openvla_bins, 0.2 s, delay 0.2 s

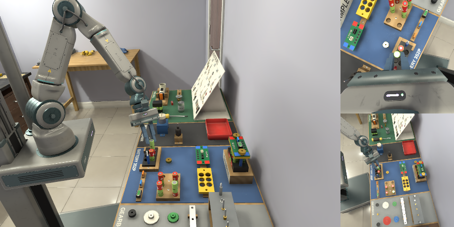R -78 107 920, 27 96 3, -89 26 -37, 17. Base. Camera 623, -6 -88 -48

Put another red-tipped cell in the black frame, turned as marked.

128 128 128 128 128 128 31 128 128 128
